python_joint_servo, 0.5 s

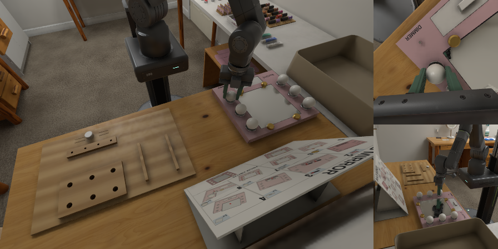R joints -35 44 101 0 35 68, 453 192 59, 0 0 -100, 54 84 0, 38. Torso joints 464. Base. Camera 858 -136 553, -56 19 -81, 36 93 -3
arm.servo_j([-0.605, 0.776, 1.755, -0.005, 0.608, 1.179])
arm.gripper.move(0.038)
torso.move(0.464)
base.move(0.000, 0.000, 0.000)

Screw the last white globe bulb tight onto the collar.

arm.servo_j([-0.603, 0.778, 1.754, -0.005, 0.611, 2.104])
arm.gripper.move(0.032)
